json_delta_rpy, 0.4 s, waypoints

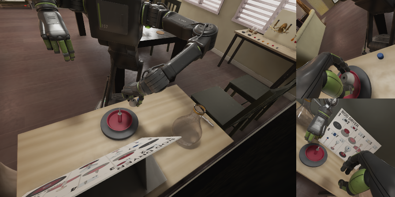R 445 -54 1087, 0 -1 -100, 74 67 -1, 19, tips 15 30 124, 24 64 125, 6 64 125, -10 40 66, -21 39 59. L 439 205 908, -1 1 -100, 53 85 0, 32, tips 15 -21 124, 24 -67 126, 6 -69 125, -10 -43 56, -22 -41 51. Base. Camera 869 276 1379, -70 -1 -71, -15 98 13

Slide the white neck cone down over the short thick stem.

{"right": {"position": {"x": 0.1, "y": -0.8, "z": 0.6}, "grip": 0.21, "thumb": {"thumb_x": 0.2, "thumb_y": 0.1, "thumb_z": 0.0}, "index": {"index_x": 0.0, "index_y": 0.1, "index_z": 0.0}, "middle": {"middle_x": 0.0, "middle_y": -0.8, "middle_z": 0.3}, "ring": {"ring_x": -0.1, "ring_y": -0.1, "ring_z": 0.0}, "little": {"little_x": 0.7, "little_y": -0.2, "little_z": -0.3}}, "left": {"position": {"x": 40.5, "y": -53.3, "z": 2.5}, "rotation": {"roll": 0.0, "pitch": -0.1, "yaw": 3.0}, "grip": 0.18, "thumb": {"thumb_x": 0.6, "thumb_y": -12.9, "thumb_z": -2.3}, "index": {"index_x": -0.8, "index_y": 5.8, "index_z": -1.3}, "middle": {"middle_x": -0.4, "middle_y": 6.8, "middle_z": -2.1}, "ring": {"ring_x": -0.2, "ring_y": -0.3, "ring_z": -0.1}, "little": {"little_x": 0.4, "little_y": 0.0, "little_z": -0.1}}, "base": {"forward": 0.1, "left": 0.0, "turn_left": 0.0}}
